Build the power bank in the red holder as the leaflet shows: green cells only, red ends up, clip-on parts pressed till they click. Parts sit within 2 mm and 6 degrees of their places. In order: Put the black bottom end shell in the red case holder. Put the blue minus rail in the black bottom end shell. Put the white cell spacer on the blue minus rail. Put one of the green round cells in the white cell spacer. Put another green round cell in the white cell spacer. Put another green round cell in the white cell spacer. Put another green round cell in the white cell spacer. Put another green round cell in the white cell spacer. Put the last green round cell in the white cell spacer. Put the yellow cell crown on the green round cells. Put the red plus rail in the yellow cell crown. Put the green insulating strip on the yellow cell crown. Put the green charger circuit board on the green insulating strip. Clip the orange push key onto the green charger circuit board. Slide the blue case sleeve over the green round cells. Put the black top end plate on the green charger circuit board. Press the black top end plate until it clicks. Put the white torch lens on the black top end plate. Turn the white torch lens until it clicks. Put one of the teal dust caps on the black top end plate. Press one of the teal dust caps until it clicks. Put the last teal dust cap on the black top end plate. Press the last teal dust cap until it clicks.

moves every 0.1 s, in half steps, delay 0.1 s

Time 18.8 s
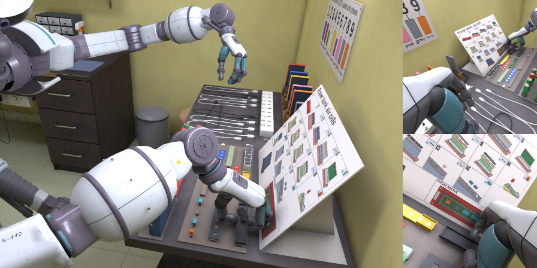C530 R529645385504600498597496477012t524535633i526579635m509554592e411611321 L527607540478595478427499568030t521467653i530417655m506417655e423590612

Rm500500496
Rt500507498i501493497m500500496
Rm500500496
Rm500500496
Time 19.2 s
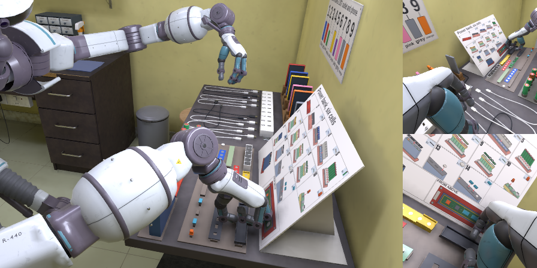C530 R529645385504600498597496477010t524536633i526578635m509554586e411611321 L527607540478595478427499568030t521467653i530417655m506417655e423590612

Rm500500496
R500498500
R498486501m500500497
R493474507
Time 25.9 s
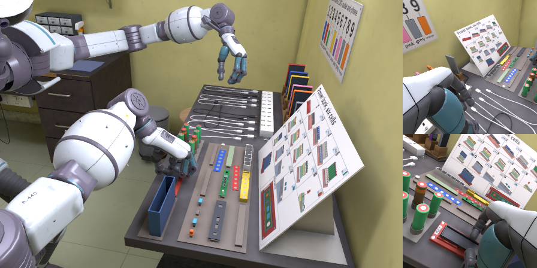C530 R485646431503600500597497477011t524536633i526578635m509556578e421606328 L527607540478595478427499568030t521467653i530417655m506417655e423590612

R500490500
R500490500
hold
hold
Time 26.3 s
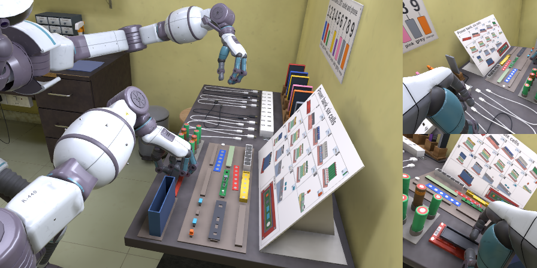C530 R485644431503600500597497477011t524536633i526578635m509556578e421606328 L527607540478595478427499568030t521467653i530417655m506417655e423590612

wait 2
R500502500
R500504500
R500506500e500496500
R500508500
R500508500
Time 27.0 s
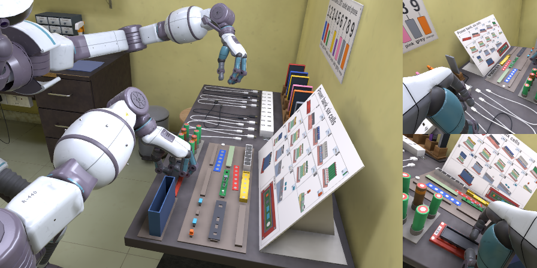C530 R485645431503600500597498477011t524536633i526578635m509556578e421606328 L527607540478595478427499568030t521467653i530417655m506417655e423590612

hold
hold
hold
Rt500503499i500497499
Rt500499500i500499500
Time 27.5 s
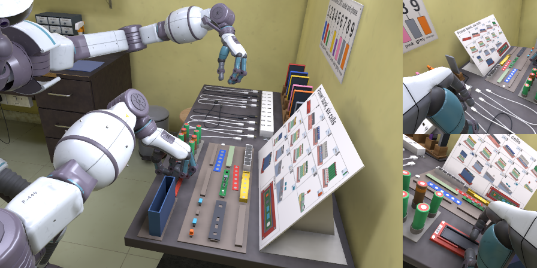C530 R485646431503600500597497477011t524536633i526578635m509556578e421606328 L527607540478595478427499568030t521467653i530417655m506417655e423590612

Ri500501500
Rt500499500
Rt500499500i500502500
Rt500498500
Rt500497500i499502500
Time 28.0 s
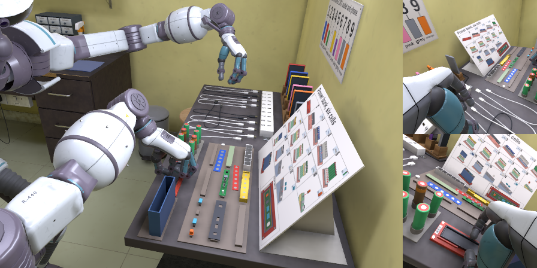C530 R485646431503600500597497477014t524534633i526580635m509556578e421606328 L527607540478595478427499568030t521467653i530417655m506417655e423590612

Rt500499500i499503500m500499504
Ri500502500m500498508
Rt500501500m500498509
Rm500499509
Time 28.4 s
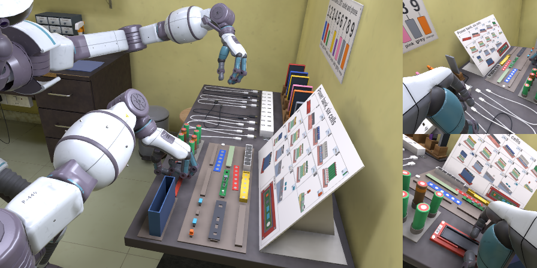C530 R485646431503600500597497477016t524533633i526583635m509554584e421606328 L527607540478595478427499568030t521467653i530417655m506417655e423590612

Rm500500506
Rm500501504
R502490503
R508472509
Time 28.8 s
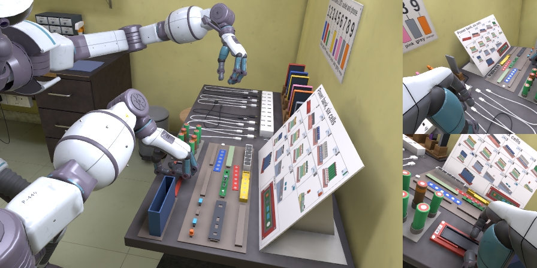C530 R485646431503600500597498477015t524533633i526583635m509554592e421606328 L527607540478595478427499568030t521467653i530417655m506417655e423590612

R522468521498488501500
R537484535498464504500e513480508
R553498548498444504500
R564502558498436504500
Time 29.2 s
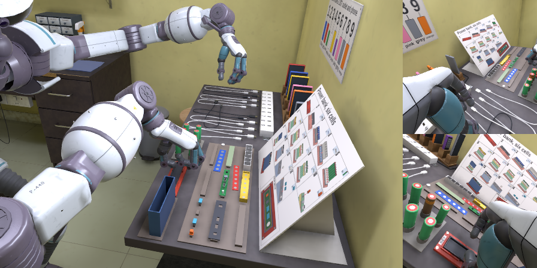C530 R490641437501600499600499494015t524533633i526583635m509555592e423603330 L527607540478595478427499568030t521467653i530417655m506417655e423590612

R570506566499434506500
R572506569499434506500e535496544
R572506569501436504500e539494549
R571504567501436504500e543494558
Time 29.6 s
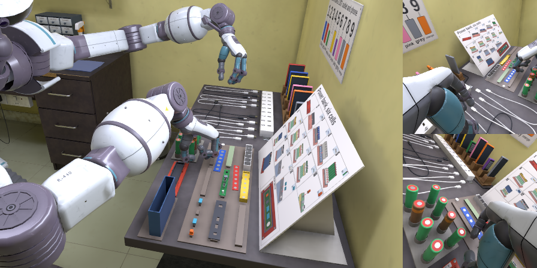C530 R505642451497600496591504540015t524533633i526583635m509555592e430601338 L528607540478595478427499568030t521467653i530417655m506417655e423589612

R570506566501436504500e544500567
R568504562501438504500
R557504553501448502500
R540504540501464502500
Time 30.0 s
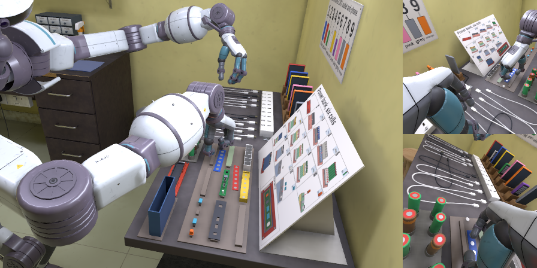C530 R519643464495600493564508576015t524533633i526583635m509555592e440600353 L527607540478595478427499568030t521467653i530417655m506417655e423590612

R524502524500478500500
hold
R501500502502498499500
hold
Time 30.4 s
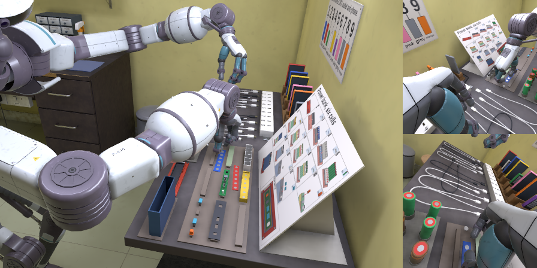C530 R523643468496600493553509584015t524533633i526583635m509555592e444601362 L528607540478595478427499568030t521467653i530417655m506417655e423590612

hold
R501514502
R501526504
R498524494502500499500
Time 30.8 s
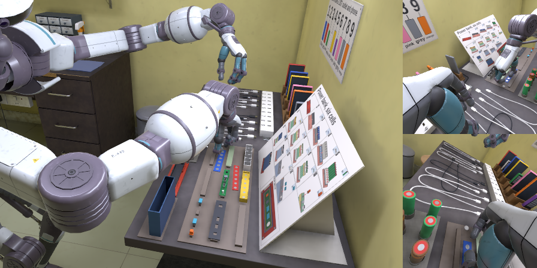C530 R523645469496600493553508584015t524533633i526583635m509555592e444602361 L527607540478595478427499568030t521467653i530417655m506417655e423590612

R496512483502498499500
R493506473e488498476
R491506470
R492506467498498501500
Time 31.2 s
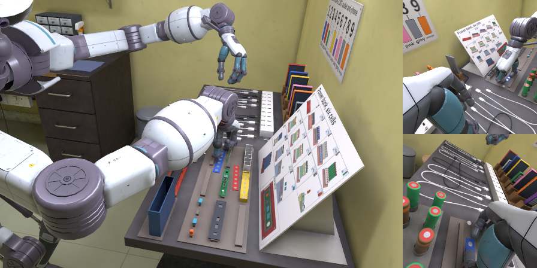C530 R522647465497600494552507585016t524533633i526583635m509555592e442604359 L527607540478595478427499568030t521467653i530417655m506417655e423590612

R492506467
R493506469498498501500i499500501
R493506473
R495506482500498500500
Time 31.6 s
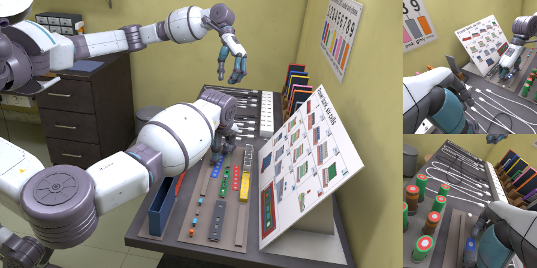C530 R520647459497600494551507586016t524533633i526583635m509555592e439604354 L527607540478595478427499568030t521467653i530417655m506417655e423590612

hold
R500500500
R502492503
R501484504498500501500
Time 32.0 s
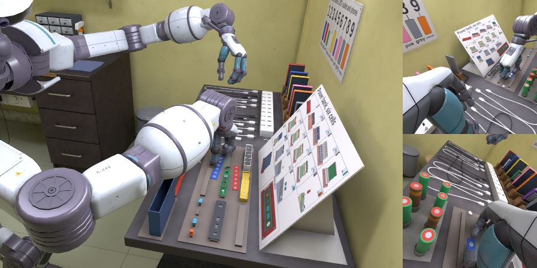C530 R520647458497600494551507586016t524533633i525583636m509555592e438604352 L527607540478595478427499568030t521467653i530417655m506417655e423590612

R501480504
R500486503
R500494500
hold
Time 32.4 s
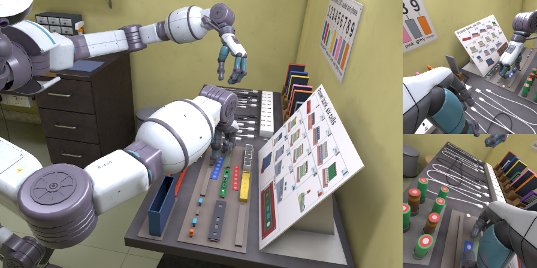C530 R520644459497600493551507586016t524533633i525583636m509555592e439603353 L527607540478595478427499568030t521467653i530417655m506417655e423589612

hold
R499498496502514499500t500501500i500499499
R499498488504528499500t500503499i501497499e490494478
R497498482506544498500t500501500i500498500e483492468
R497496478506556498500i500499500e480492465
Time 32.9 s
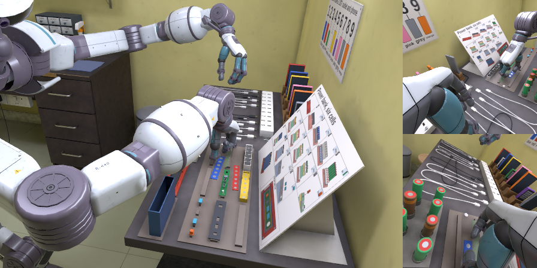C530 R520643458496600495559506581014t524534633i526582635m509555592e438602351 L528607540478595478427499568030t521467653i530417655m506417655e423590612

R494496477508562497500t500503499i500497499m500500498
R495498475508564497500t500501500i500499500m500500501
R495498475509566499500t500501499i500498499m500499500
R495496475508566497500t500500501i500501501m500500501
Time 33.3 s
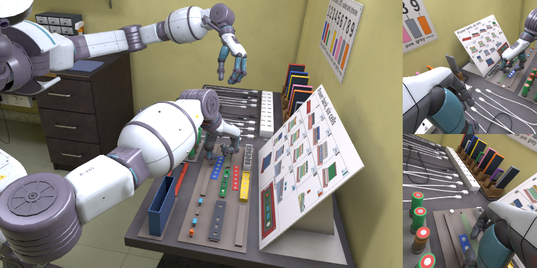C530 R519643453497600502587502548011t524536633i526579635m509555592e434602344 L527607540478595478427499568030t521467653i530417655m506417655e423590612

R495496475508566497500e497500495
R494496477508564497500
R496498481506562498500
R495502486504556499500
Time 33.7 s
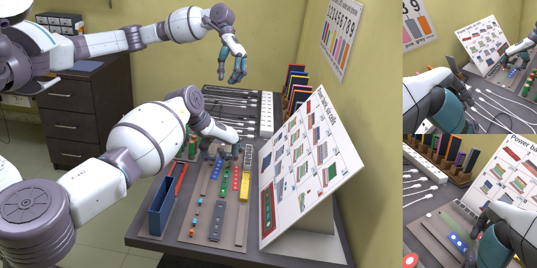C530 R518642448501599510600499502011t524536633i526580636m509555593e433603342 L527607540478595478427499568030t521467653i530417655m506417655e423590612

R498512490502538499500
R498520490500520500500
hold
hold
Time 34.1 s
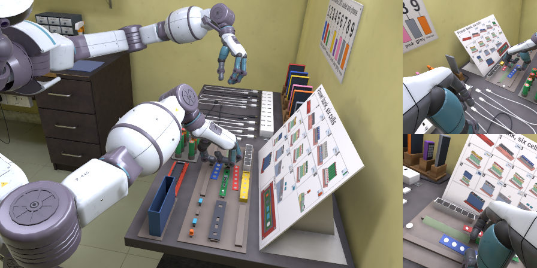C530 R518644445505599512596498473011t524536634i526580636m509555593e434606345 L527607540478595478427499568030t521467653i530417655m506417655e423590612

R500500500
hold
R500502500
R499510498e499498498
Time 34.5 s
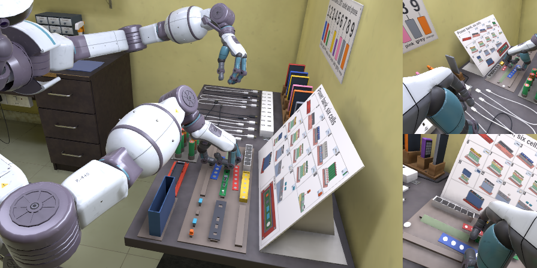C530 R518644445505599512596499472011t524536634i526580636m509555593e434606345 L527607540478595478427499568030t521467653i530417655m506417655e423590612

R499518498
R499520498
R499518498
R499512498
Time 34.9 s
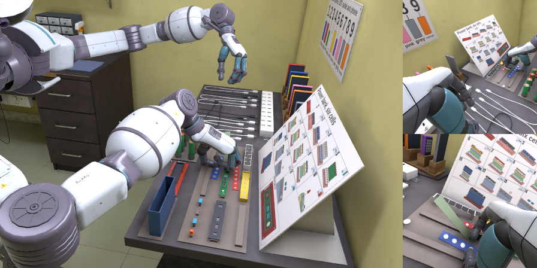C530 R518647444505599512596498473011t524536633i526580636m509555593e433607344 L527607540478595478427499568030t521467653i530417655m506417655e423590612

R499512498498502501500
Rt500500501i500498500
Rt499503501i500495500
Rt500503501i500495500
